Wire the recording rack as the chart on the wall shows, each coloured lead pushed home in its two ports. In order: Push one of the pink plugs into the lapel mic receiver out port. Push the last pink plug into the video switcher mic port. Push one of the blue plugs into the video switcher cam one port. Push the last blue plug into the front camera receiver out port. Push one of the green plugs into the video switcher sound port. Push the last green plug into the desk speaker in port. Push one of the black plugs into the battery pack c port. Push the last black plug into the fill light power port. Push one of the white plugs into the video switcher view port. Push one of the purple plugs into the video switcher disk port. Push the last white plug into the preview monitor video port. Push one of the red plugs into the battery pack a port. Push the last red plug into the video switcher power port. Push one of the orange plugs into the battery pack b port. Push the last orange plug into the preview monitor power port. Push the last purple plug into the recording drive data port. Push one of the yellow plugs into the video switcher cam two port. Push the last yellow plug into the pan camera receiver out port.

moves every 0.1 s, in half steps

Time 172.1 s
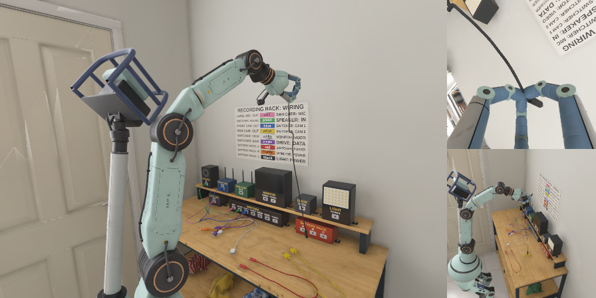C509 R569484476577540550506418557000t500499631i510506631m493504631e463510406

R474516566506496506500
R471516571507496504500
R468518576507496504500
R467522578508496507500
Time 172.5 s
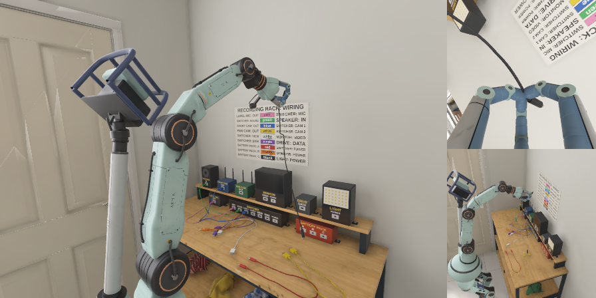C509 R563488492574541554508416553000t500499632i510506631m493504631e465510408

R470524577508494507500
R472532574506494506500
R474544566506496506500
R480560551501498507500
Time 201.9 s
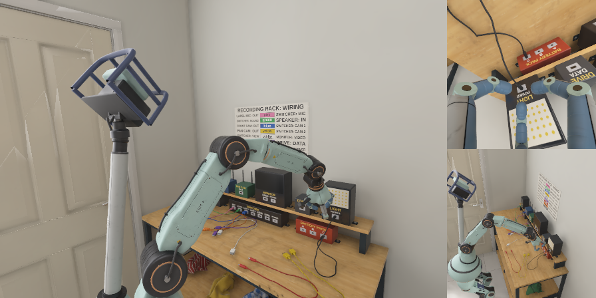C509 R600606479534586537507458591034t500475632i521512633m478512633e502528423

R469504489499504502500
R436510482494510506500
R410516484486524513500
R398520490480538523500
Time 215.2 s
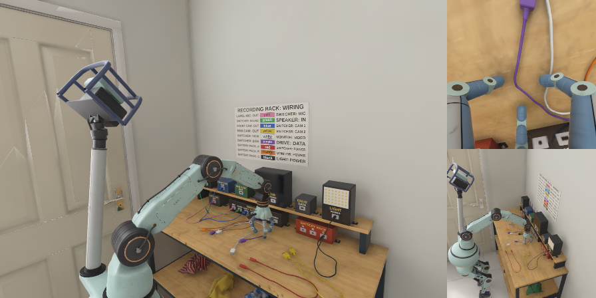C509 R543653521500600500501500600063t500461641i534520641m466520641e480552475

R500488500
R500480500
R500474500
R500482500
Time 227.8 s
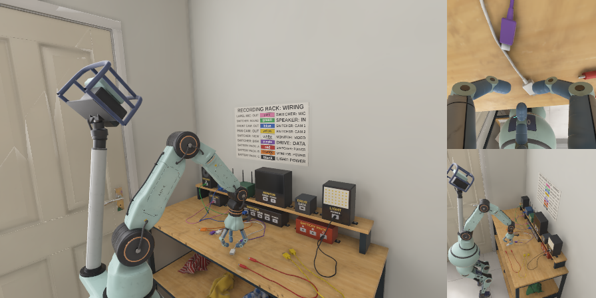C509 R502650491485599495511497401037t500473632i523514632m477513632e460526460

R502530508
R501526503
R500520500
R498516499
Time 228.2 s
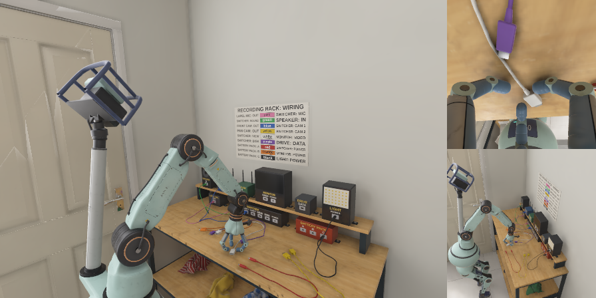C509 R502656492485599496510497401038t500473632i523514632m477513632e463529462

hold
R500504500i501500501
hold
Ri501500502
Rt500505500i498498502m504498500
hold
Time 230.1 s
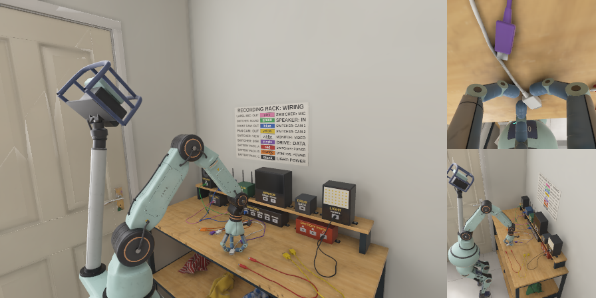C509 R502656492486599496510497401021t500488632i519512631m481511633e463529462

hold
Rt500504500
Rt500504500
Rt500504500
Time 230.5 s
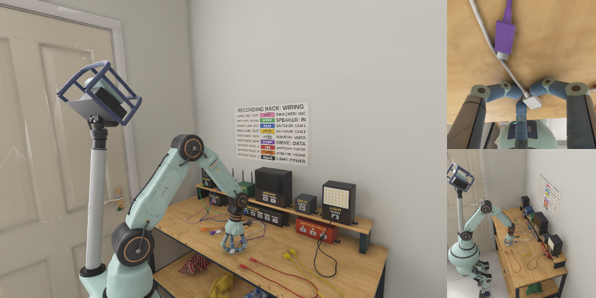C509 R502656492486599496510497401018t500493632i519512631m481511633e463529462

Rt500505500
Rt500505500
Rt500501499i500499500m502499499
Rt500503497i495496498m507496497
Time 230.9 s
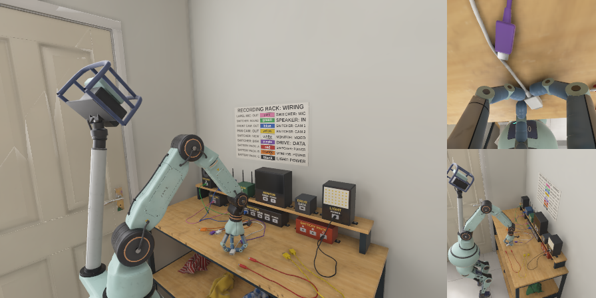C509 R502656492486599496510497401014t500498632i519512631m481511632e463529462

Rt500505495i490494495m511494494
R500500500t500506495i490494495m511494494
R500486500t500506497i492495496
R500472500t500503499i495497498m503499499
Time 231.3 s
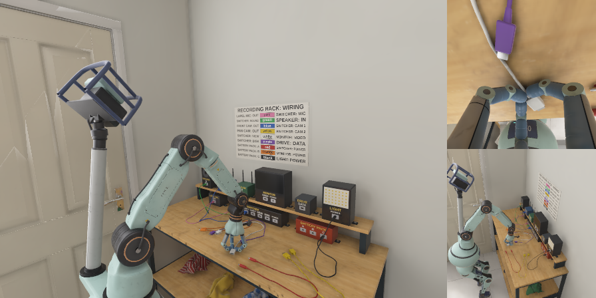C509 R502655492485599496510497401005t500501629i515508630m489506629e462529462

R500456500
R500450500t500503499i494497498m503498499
R500466500
hold
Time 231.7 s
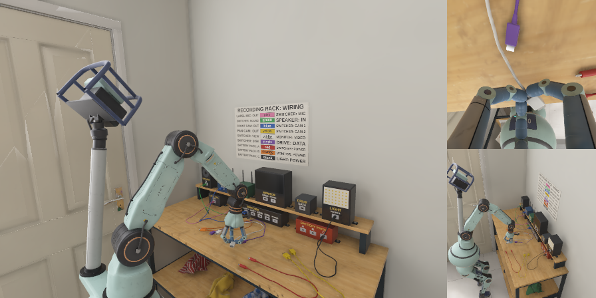C509 R502646492486599496510497401005t500501631i515508631m488506630e458525459

Rt500504498m504498498
hold
R498500499t500504497i493496496
R497498494t500498499i496498498m502499499
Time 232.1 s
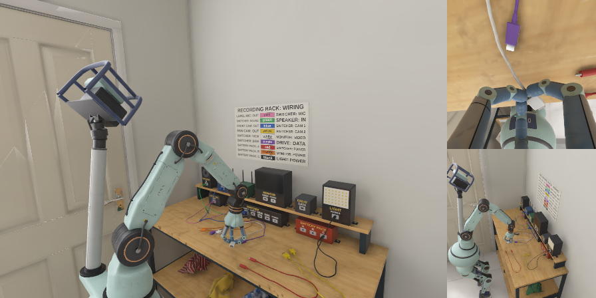C509 R502647492485599496510497401006t500502631i515509632m488507630e458525459

R498496487t500485501i502501500m495503501
R496494479t500478502i506504501m491506502
R495494476t500479502i507504501m490507502
R495496485t500486501i505503501m493504501
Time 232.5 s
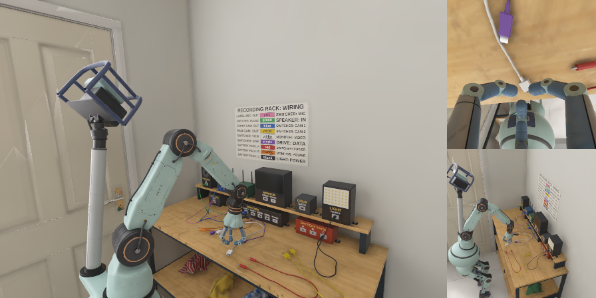C509 R501645488486599496510497401026t500482633i519511632m481511632e457523457

Rt500493500
R500500500m499500500
hold
R500502500t500498500i502501500m498501500
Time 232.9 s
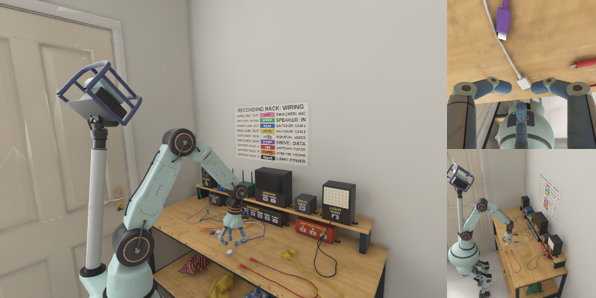C509 R500645487485599496510497401034t500475633i521512633m478512632e456523457

R497524510500512500500
R494546519500526500500i502501500
R495546518500522500500
R499532506
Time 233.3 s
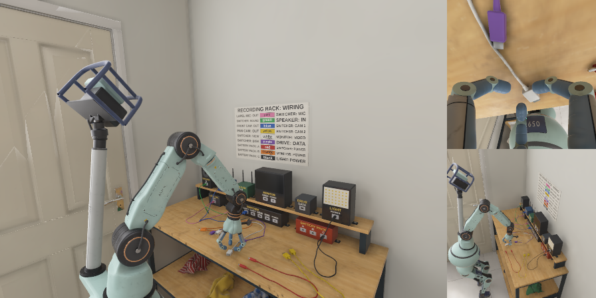C509 R499654490485599497497497400038t500473633i523513633m476513632e460526460

R500522500
R500518500
hold
R500504500
hold
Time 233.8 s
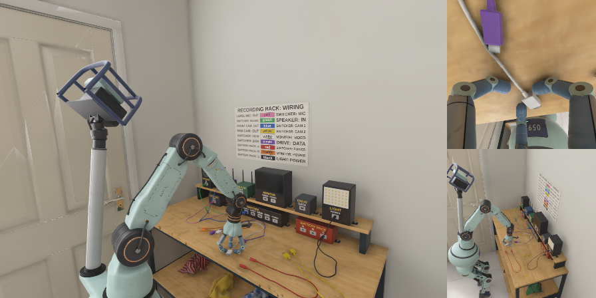C509 R500656490485599498497497400037t500473633i523514631m476513632e462528461

R498504499500500500500
Ri502500502
Rt500506500i498498502m504498500
hold
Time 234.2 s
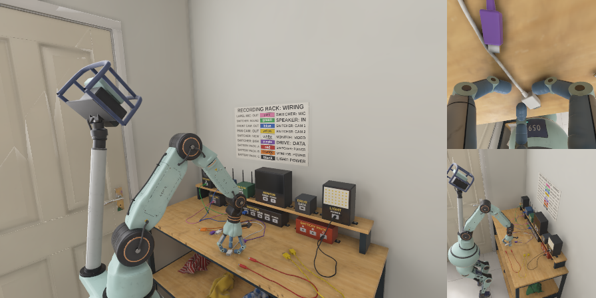C509 R500656490486599498497497400034t500476633i522513631m478513632e462528461

Ri497498501m504498500
Rt500503500i497498501m504498500
Rt500503500i497498501m504498500
Ri497498501m504498500
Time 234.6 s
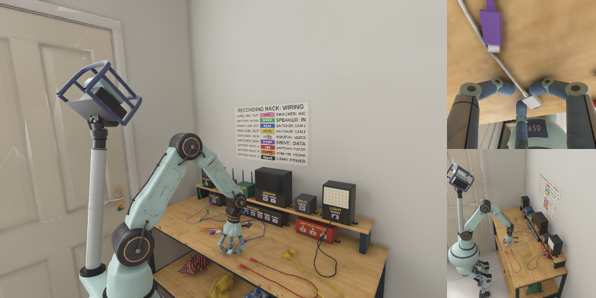C509 R500656490486599498497497400025t500481633i519511631m482510633e462528461

Rt500503500i502501501m499500500
Rt500504500i502501501m499501500
Rt500504500
Rt500504500
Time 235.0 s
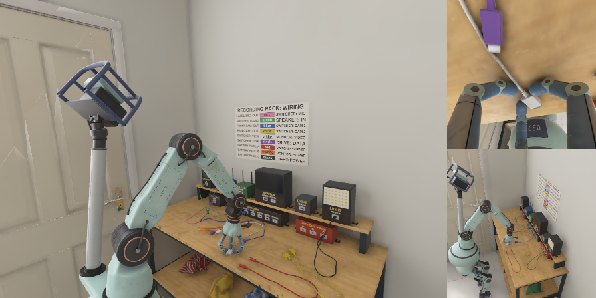C509 R500656490486599498497497400023t500485633i519511631m481511633e462528461

R500502500t500504500
Rt500504500
Rt500504500
Rt500504500
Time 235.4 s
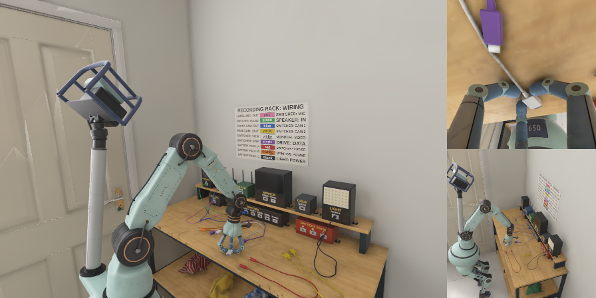C509 R500656490486599498497497400020t500490633i519511631m481511633e462528461

Rt500504500
Rt500505500
Rt500505500
Rt500505500
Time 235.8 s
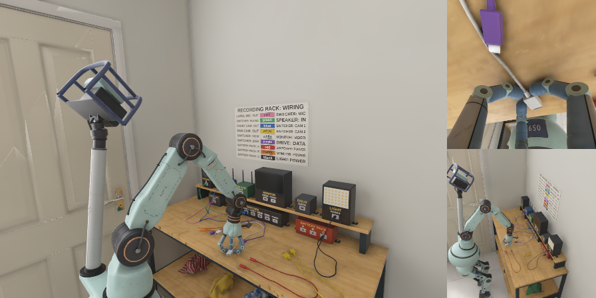C509 R500656490486599498497497400016t500496633i519511631m481511633e462528461

Rt500501499i501500501m501499499
Rt500503497i496498499m506497497
Rt500506495i492495496m510494494
Rt500507495i490494495m511493494
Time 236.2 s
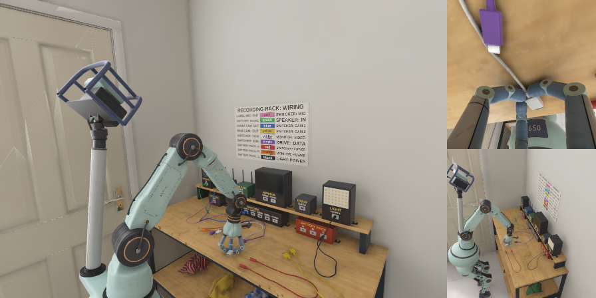C509 R500657490485599497497497400006t500500630i516509630m487507629e462528461

Rm508495496
R500492500t500504498i494496497m505498498
R500482500t500503499i495497498m503499499
R500472500i495497498
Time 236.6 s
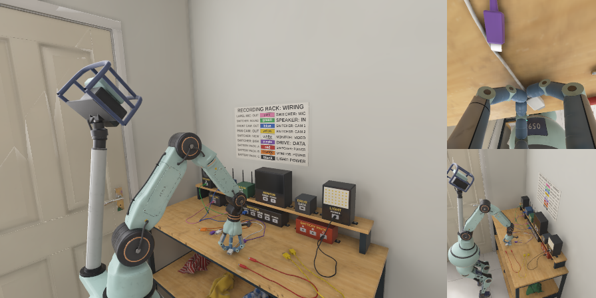C509 R500654490485599498497497400005t500501630i515509630m488506629e461527461

R497464501500498500500
R495456501498484496500t500504498i494497497m504498498
R493450505496468495500
R490450506495454493500
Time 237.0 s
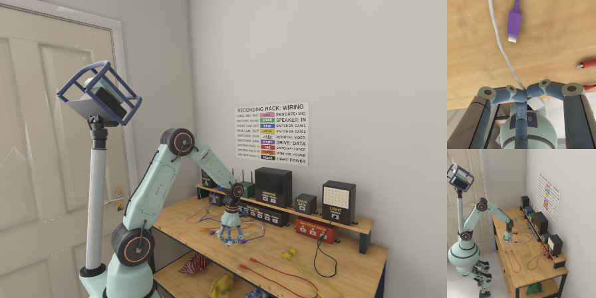C509 R498644490489599494514495401006t500502631i515509631m488506630e455523458

R489450507494444490500
R486450508494440490500
R486450508493440492500
R487448511493440492500
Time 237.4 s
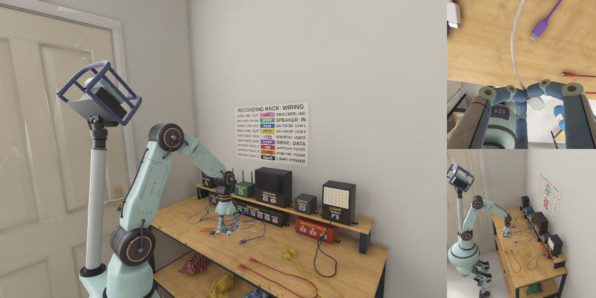C509 R496633492501599487556488418006t500502631i515509631m488506630e446518454

R488448514494440494500
R487448518494438494500t500504497i493495496m505497497
R488446521493438496500t500505496i492495495m507497496
R488446521493440496500t500506496i491494495m507496496
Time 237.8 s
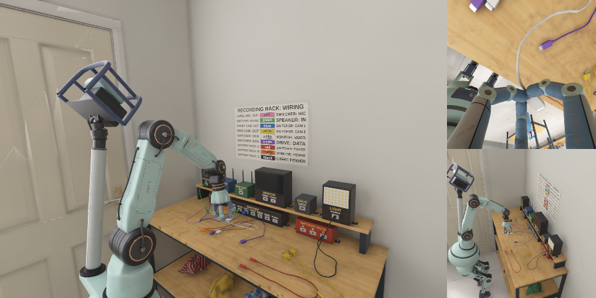C509 R493621496512598485586482453005t500502631i515509631m489506630e438514449

R489446519493440496500m507496496
R489446519495442497500m507496496
R491448520496444495500i490494494
R493468512497464498500
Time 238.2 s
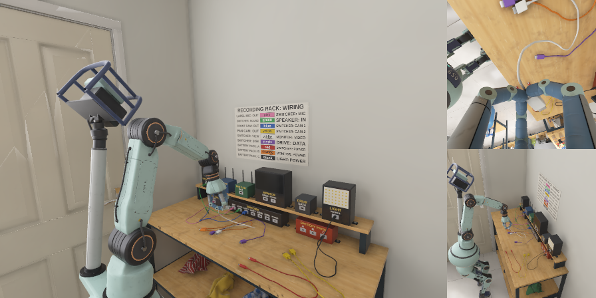C509 R491609500522597489597478494005t500502631i515508631m489506630e432512444

Rm508496495
Rt500504497i493496496m505498497
hold
hold
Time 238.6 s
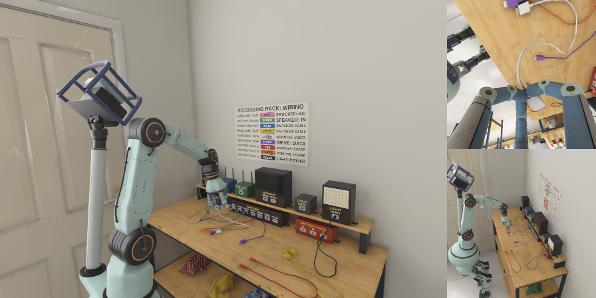C509 R491609500521597489598478496005t500502631i515508632m489506630e432511443

R497480505499492495500t500507494i489494493m509495494
R496450511498482487500
R491426516498476483500i488493492
R488414516496472482500
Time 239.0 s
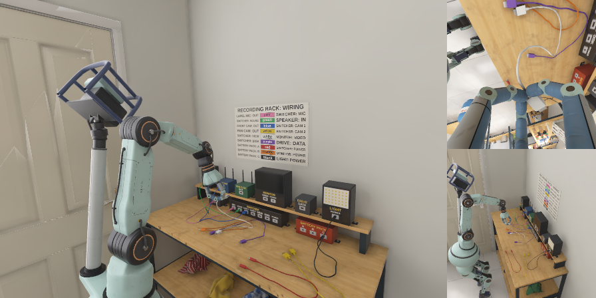C509 R490597503532594491594469510005t500502631i515508632m489506630e429510439

R489408519497470480500t500505496i491495495m507496496
R489406519496468479500t500503498i494497497m503498498
R489406519496468479500t500501499i496498498m502499500
R489406519497470480500t500502498m502499499
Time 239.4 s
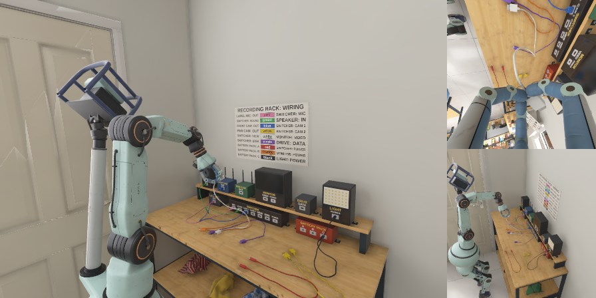C509 R488575508548588498583455533005t500501632i515508632m489506631e425509430

R491408520497470480500i495497497m503499498
R492408518496468479500t500502498i496498497m503499498
R492406514498468478500i496498498
R493406512504470477500
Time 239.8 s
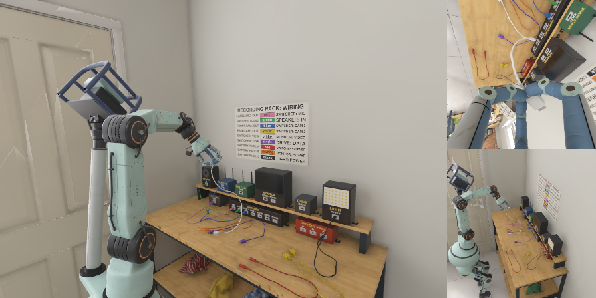C509 R487554512560579510565444551005t500501632i515508632m489506631e423509423

R497408510507470479500t500503498i495498497
R499404511509468480500i494497497m504498498
R498406508510470478500t500504497i494497496
R499406506512470479500t500502498i496498498m502499499
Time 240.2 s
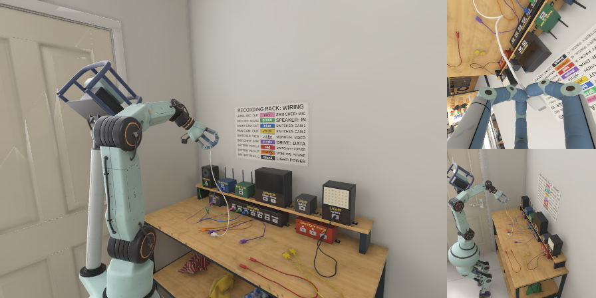C509 R486533514567567530542431559005t500502632i515508632m489506631e422510414

R499406506511468481500
R501404507510468478500
R502404504510470478500
R505404496512470479500m503499498
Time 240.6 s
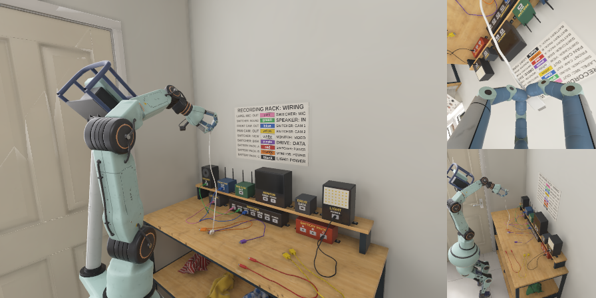C509 R487511516567554551516422561005t500501632i515508632m488506631e419510408

R507408483511472481500t500503498i495498497m504499498
R512412470508478486500t500504497i494497496
R518428457508484491500i493497496m505498497
R522446446507488492500
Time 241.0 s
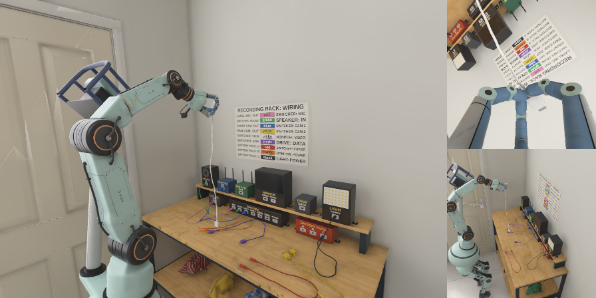C509 R490494508563544564499418557005t500502632i515508632m489506631e409511407

R525460440506490494500t500502499i496498498m502499499
R526476439505494496500t500502498i495498497m503499498
R528488438t500503498
R529498445
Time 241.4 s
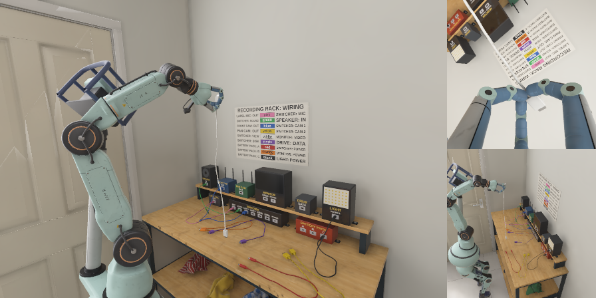C509 R495489495561541567495417555005t500502632i515508632m488506631e392512421

R527504453t500503497i494497496m504498497
R522506462t500504497i493497496m505498497
R515504469i493496496
R508502482t500502498i496498498m502499499
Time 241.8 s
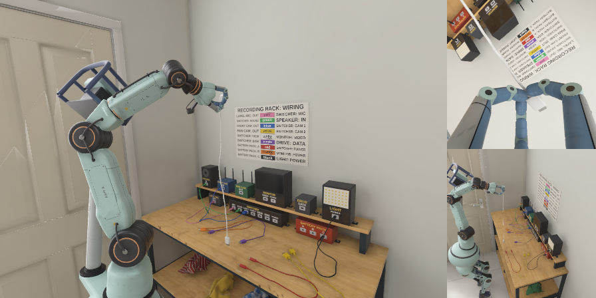C509 R499490487561541567495417555005t500502632i515508632m489506631e389513434

R503502495500500500500
hold
R500500500
Rm503499499
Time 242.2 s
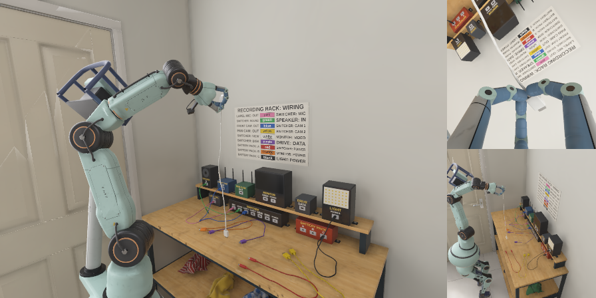C509 R499490487561541568495417555005t500501632i515508632m488506631e390513435

Rt500503498i495498497m504499498
hold
Rt500504497i493497496m505498497
hold
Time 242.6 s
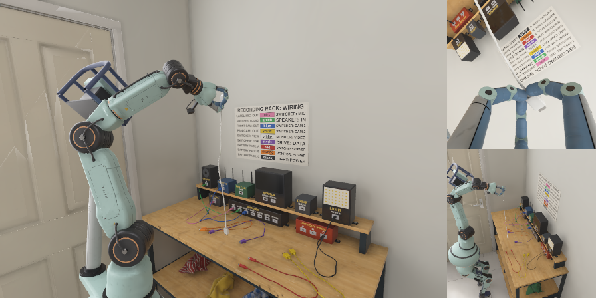C509 R499490487561541568495417555005t500502632i515508632m489506631e390513435

Rt500503498i495497497m504498498
Rt500502498i496498498m503499499
hold
Rm502499499
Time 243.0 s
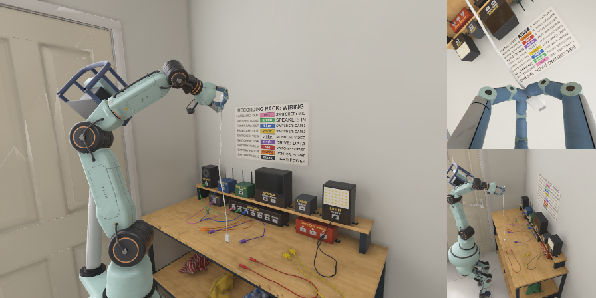C509 R499490487561541568495417555005t500501632i515508632m488506631e390513435

Rm503499498
Ri495498497
R501510503t500503497i494497496m504498497
R503524506496500502500t500504497i493497496m505498497
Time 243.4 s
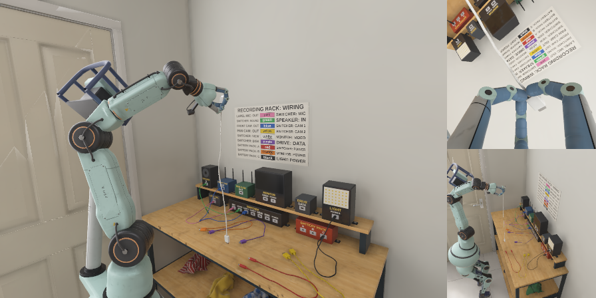C509 R499492487561541567495417555005t500502632i515508632m489506631e389513435

R505540512494500506500i492496496m506497497
R504552516493500508500t500502498i496498498m502499499
R499564522491500508500
R490574529488500509500
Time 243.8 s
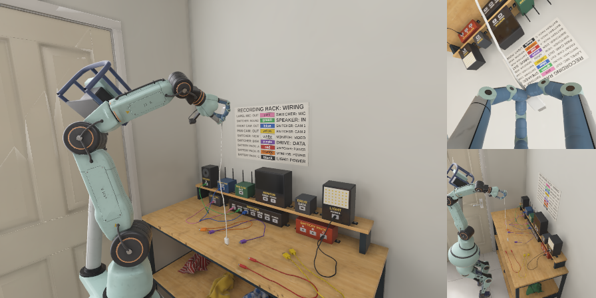C509 R500504492559549565500420560005t500501632i515508632m488506631e389513427

R485578535487500511500t500502498
R479576537489500512500
R473572540489500512500t500503498i495498497m504499498
R466570543486500513500t500504497i494498496
